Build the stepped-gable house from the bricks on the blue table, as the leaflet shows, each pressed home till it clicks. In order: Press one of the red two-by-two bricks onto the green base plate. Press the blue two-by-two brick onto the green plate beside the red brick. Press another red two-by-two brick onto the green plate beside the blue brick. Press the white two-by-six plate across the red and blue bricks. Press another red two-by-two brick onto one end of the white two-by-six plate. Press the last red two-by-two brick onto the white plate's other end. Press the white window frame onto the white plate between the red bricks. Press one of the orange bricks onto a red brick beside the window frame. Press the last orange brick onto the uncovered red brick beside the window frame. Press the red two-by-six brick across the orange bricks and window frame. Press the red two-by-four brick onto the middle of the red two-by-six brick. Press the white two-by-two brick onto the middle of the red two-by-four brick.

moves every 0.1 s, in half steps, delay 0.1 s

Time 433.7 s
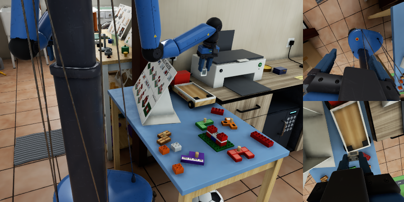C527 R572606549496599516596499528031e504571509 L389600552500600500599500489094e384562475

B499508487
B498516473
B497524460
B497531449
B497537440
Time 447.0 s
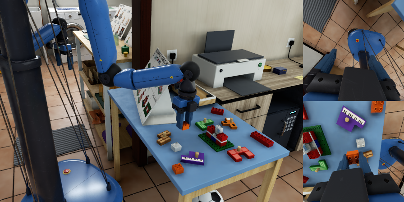C527 R540634459499600499412499452031e462589481 L383618580500600500579500439094e339581517

R592498547
R585500543500502497500
R573504538
R564506534
R553506528502502499500
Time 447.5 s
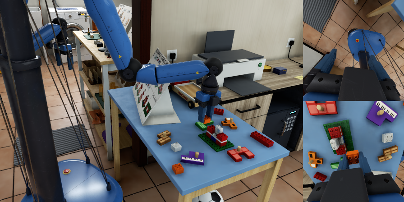C527 R563634471500600499411500454031e482584481 L383618580500600500579500439094e339581517

R542508521
R529514515
R515518508
R505512503
hold
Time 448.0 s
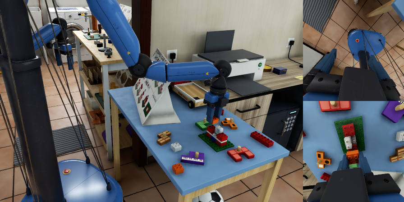C527 R571638476500600500411500455031e492579482 L383618580500600500579500439094e339581517

hold
R500502500
R500506500
R500516500
R499526498
R500520497
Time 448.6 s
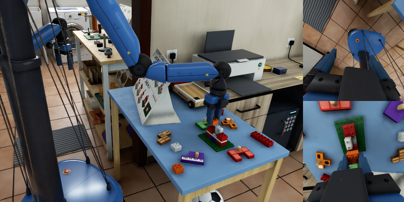C527 R572640476500600500411500455031e492579482 L383618580500600500579500439094e339581517

R503510497
R502504499
R499504498
R499504498
R500506500
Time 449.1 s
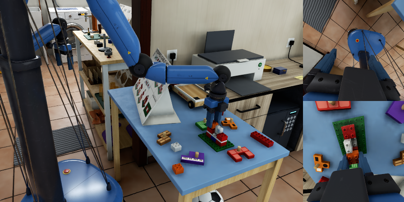C527 R572643475500600500411500455031e492579482 L383618580500600500579500439094e339581517

R500510500
R500514500
R500518500
R500520500
hold
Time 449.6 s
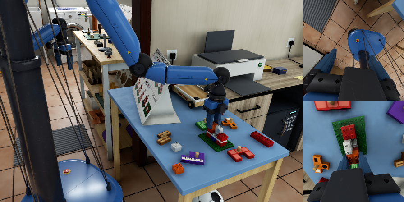C527 R572645475501600500411501455031e493579482 L382618580500600500579500439094e339581517

hold
R500510500
R500502500
R500500500
hold
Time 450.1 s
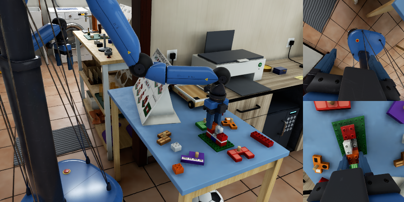C527 R572645475500600500411500455031e492579482 L383618580500600500579500439094e339581517

R498500501
hold
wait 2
R500500500500500500521
hold
hold
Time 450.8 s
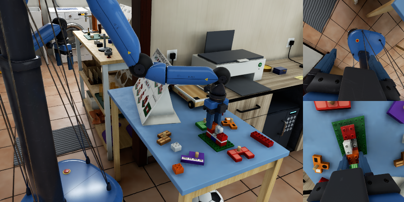C527 R572645476500600500411500455031e492579482 L383618580500600500579500439094e339581517

hold
hold
hold
hold
hold
R500486500
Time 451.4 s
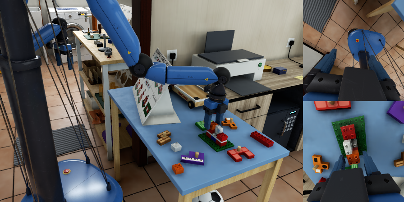C527 R572645476500600500411500455052e492579482 L383618580500600500579500439094e339581517

R500462500
R491452489
R477460470500502500500
R459476443
R439490418500504500500
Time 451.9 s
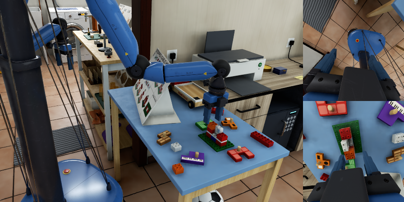C527 R568635471501600500411501455052e490580481 L383618580500600500579500439094e339581517

R427498404498506501500
R423500400498506501500
R425500398500506500500
R426500400500506500500
R426502403500506503500
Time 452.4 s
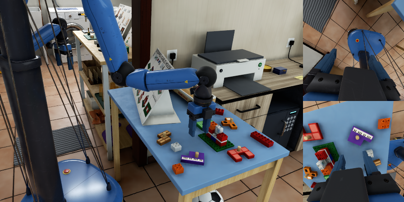C527 R548635444501600500408501460052e475586475 L383618580500600500579500439094e339581517

R429504406500506503500
R439514418498504501500
R449532433498504501500
R465548454
R482554473498502501500
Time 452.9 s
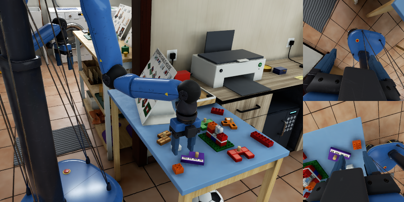C527 R531640422500600501407500464052e468587470 L383618580500600500579500439094e339581517

R494550490
R499540496
R499526498
R500510500
hold
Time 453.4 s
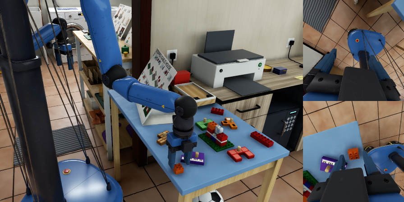C527 R529651420500600500406500465052e467587469 L383618580500600500579500439094e339581517

hold
R498512501499502498500
R497526503
R497528503500502500500
R498524501500502500460
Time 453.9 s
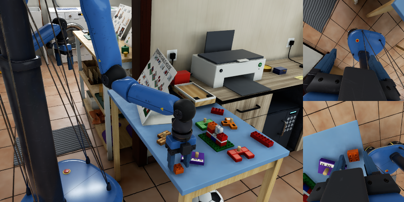C527 R529655420500600500406500466052e467587470 L383618580500600500579500439094e339581517

R502516499500500500460
R502506499500500500460
R500502500
hold
R500500500500500500460
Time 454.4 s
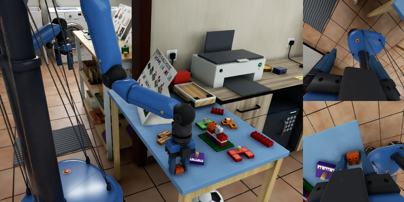C527 R529658420500600500406500466035e467587470 L383618580500600500579500439094e339581517

R500498500500500500490
R500498500500500500490
R500500500500500500490
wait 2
R501476502
R504450505500498500500
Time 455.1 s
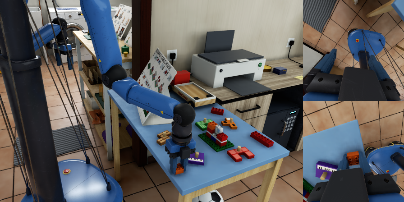C527 R529658420500600500406500466031e467587470 L383618580500600500579500439094e339581517

R512434511
R521428518501496502500
R542432533
R559442547500496500500
R572460559500494500500
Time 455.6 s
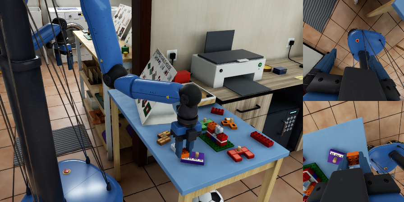C527 R535640425500600500407500464031e469587470 L383618580500600500579500439094e339581517

R582474564500494500500
R586486568502494499500
R587494570502494499500
R583498565500494500500
R577500561
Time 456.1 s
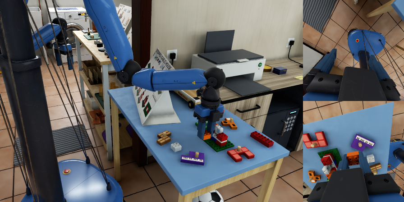C527 R558634442500600499409500459031e483582471 L383618580500600500579500439094e339581517

R569504554502496499500
R558504548
R547504539500498497500
R540508531500498497500
R527514522
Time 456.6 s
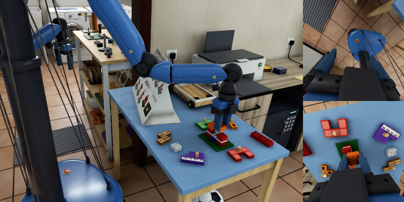C527 R576635457500600499410500456031e497575474 L383618580500600500579500439094e339581517

R515518511500498500500
R505512503
hold
hold
hold
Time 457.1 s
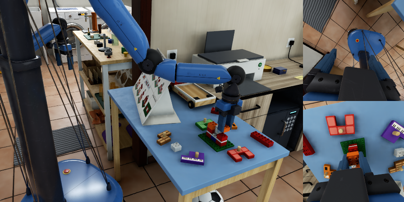C527 R580638460500600499411500455031e501573475 L383618580500600500579500439094e339581517

R500502500
R501508502
R501518502
R498524501
R498518501
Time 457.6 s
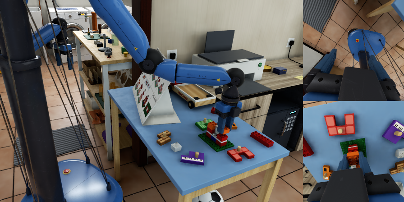C527 R580641460500600499411500455031e502572475 L383618580500600500579500439094e339581517

R498510501
R500504503
R498504501
R500504500
R500506500
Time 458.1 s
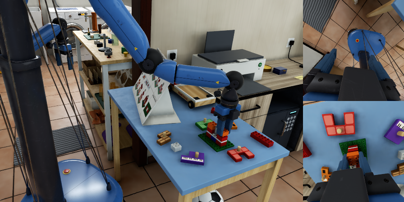C527 R579644461500600499411500455031e502572475 L383618580500600500579500439094e339581517

R500510500
R500514500
R500518500
R500522500
hold
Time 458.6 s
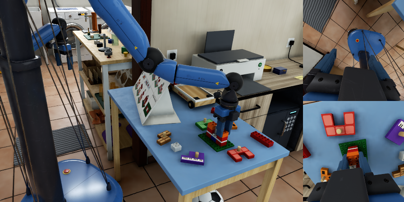C527 R580645461500600499411500455031e502572475 L382618580500600500579500439094e339581517

hold
R500510500
R500502500
R500500500
hold
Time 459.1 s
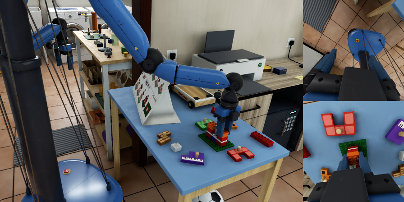C527 R580645461500600500411500455031e502572475 L383618580500600500579500439094e339581517

R497500500
hold
hold
hold
R500500500500500500521
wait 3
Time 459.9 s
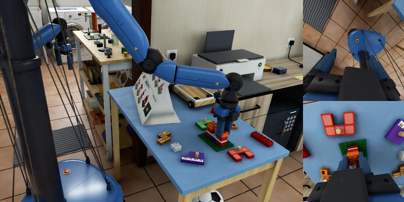C527 R579645461500600500411500455031e502572475 L383618580500600500579500439094e339581517

hold
hold
R500492500
R500470500
R501442502500498500500
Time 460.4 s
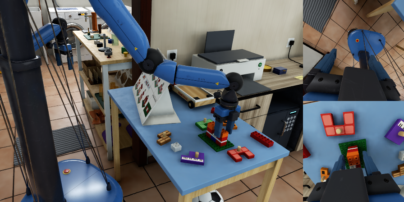C527 R579644461500600500411500455052e502572475 L383618580500600500579500439094e339581517

R498414507500496500500
R495398515498496501500
R492400528498494501500
R490414540500494500500
R486444554501496502500
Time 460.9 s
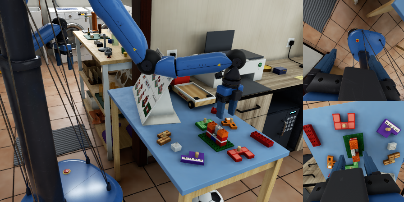C527 R579621464501600499412500452052e500574477 L383618580500600500579500439094e339581517

R484472561501496502500
R486490560
R486498554500496503500
R490500543
R494500529
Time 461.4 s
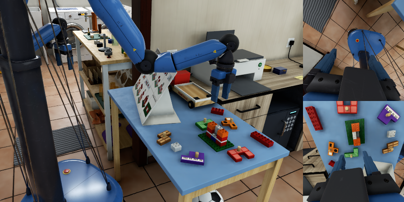C527 R575613480500600499414500448052e498576483 L383618580500600500579500439094e339581517

R496500514
R498500504
hold
hold
B500499499
B502493496
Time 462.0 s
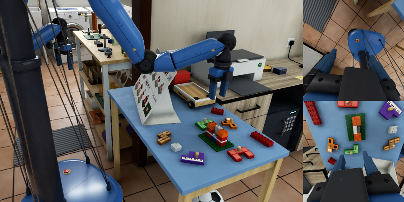C527 R574613484500600499415499448052e497576485 L383618580500600500579500439094e339581517

B504483491
B506473486
R509508495500500500500 B509464481
B511455477
B511449474
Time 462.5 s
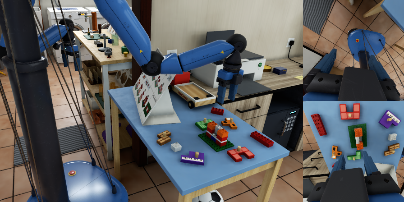C527 R583612472501600499412500452052e507576476 L396618576500600500577500436094e350581514

B512445471
B513442469
B513441469
B512443470
B512446471
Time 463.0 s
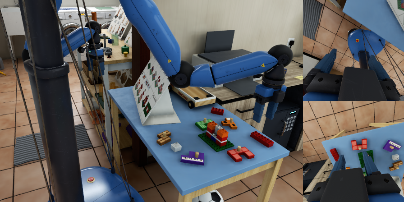C527 R607613436500600499408500462052e532576449 L433618560500600500569500428094e380581505

B511451474
B510458477
B508466482
B506475487
B503486492
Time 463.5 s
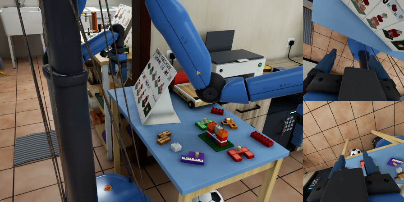C527 R624614404500600499404499471052e550576424 L463618544500600500562500421094e404581495

hold
hold
hold
hold
hold
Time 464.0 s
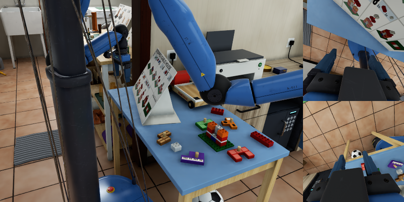C527 R625613400500600499404500472052e552576421 L466618543500600500561500421094e407581493

hold
hold
hold
hold
R498498525500498500500
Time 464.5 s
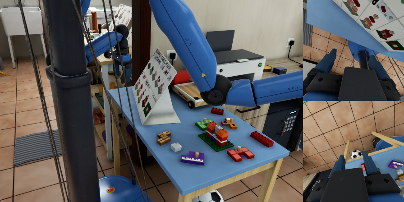C527 R626613399500600499404500472052e552576421 L466618542500600500561500421094e407581493

R499500551
R500500577499496498500
R500500595500492497500
R500500609500492497500
R499498615500492497500
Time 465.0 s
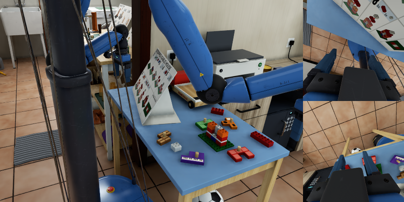C527 R626613415501600499405501468052e550578427 L466618542500600500561500421094e407581493

R498500616502490499500
R496506615503490500500
R497516609503492503500
R499528602501492504500
R498542592500492503500
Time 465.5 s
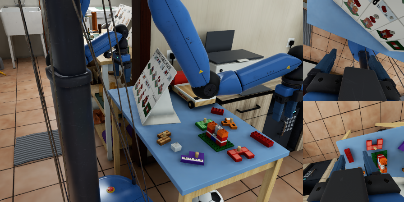C527 R625615447501600499408501461052e548579439 L466618542500600500561500421094e407581493

R499556581501492502500
R500568564503492500500
R499576548502492499500
R501576531502494499500
R500572518502496499500
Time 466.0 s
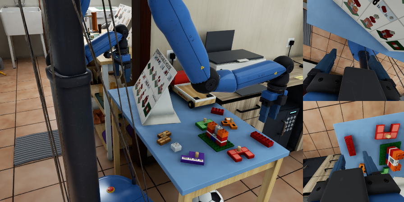C527 R625632468500600499411499454052e548578446 L466618542500600500561500421094e407581493

R499562508502496499500
R500554503502496499500
R501542502
R500530500
R500516500
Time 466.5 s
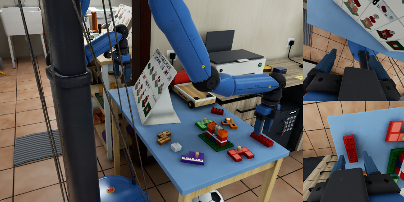C527 R625648471500600500413500451052e550577448 L466618542500600500561500421094e407581493

hold
hold
hold
R507504496
R513512494
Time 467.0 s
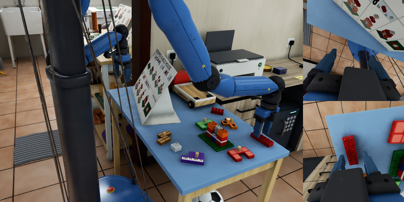C527 R625651471500600500413500451052e550577448 L466618542500600500561500421094e407581493

R512526495
R504536499500500500460
R500526500500500500460
R500510500500500500460
hold
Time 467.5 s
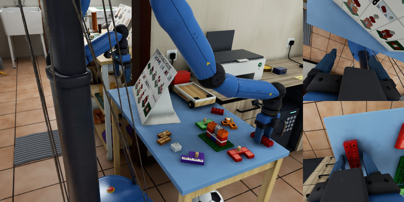C527 R627657470500600500413500451051e554575448 L466618542500600500561500421094e407581493

R500498500500500500460
R500500500500500500469
R500500500
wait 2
R499476498
R496448498
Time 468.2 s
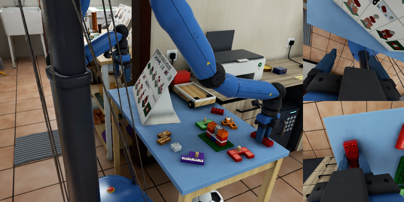C527 R627657470500600500413500451031e554574449 L466618542500600500561500421094e407581493

R484428500
R470420499
R452426497500502500500
R434442497
R412460497500502503500
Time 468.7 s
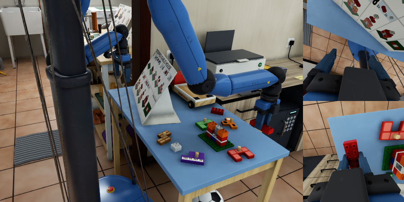C527 R621639470501600500413501451030e544581446 L466618542500600500561500421094e407581493

R397476497500504503500
R393488495
R395498496
R407502496500502503500
R418504497
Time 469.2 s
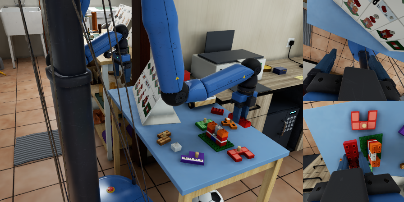C527 R594633469501600500412501453030e520589440 L466618542500600500561500421094e407581493

R434508497500502500500
R446512496
R463516497
R479520500
R493514501
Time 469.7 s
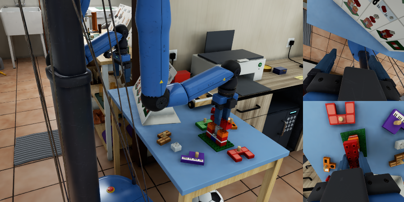C527 R577635468500600500411500454030e505591434 L466618542500600500561500421094e407581493

hold
hold
hold
R497504500500502500500
R497508500
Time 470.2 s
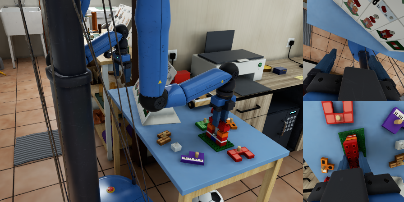C527 R576637468500600500411500454030e505591434 L466618542500600500561500421094e407581493

R498508501
R500508500
R500512500
R500516500
R500522500
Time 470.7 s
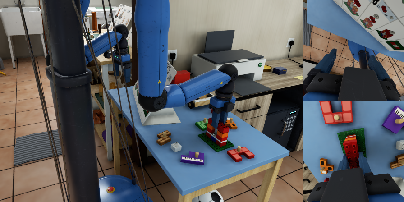C527 R576639468500600500411500455030e504591434 L466618542500600500561500421094e407581493

R500528500
R500528500
R500526500
hold
R500524500
R500514500
R500504500
